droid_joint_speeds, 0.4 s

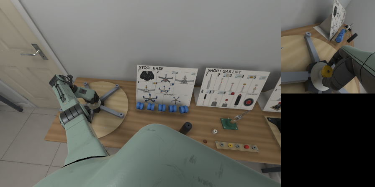R joints 21 52 33 -29 -108 128, 612 -320 845, 0 0 -100, -88 -47 0, 22, tips 16 28 148, 20 84 150, 8 54 76, -13 51 68. Torso joints 654. Base. Head -61 54. Camera 66 -65 1624, 28 -51 -81, -87 -49 0

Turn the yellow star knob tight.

[-0.01, -0.11, 0.22, -0.08, -0.01, -0.21, 0.80, -0.024, -0.080, 0.023, -0.014, 0.074, 0.025, 0.000, 0.000, 0.000, 0.000, 0.000, 0.000, 0.000, 0.000, 0.000, 0.000, 0.00, 0.00]
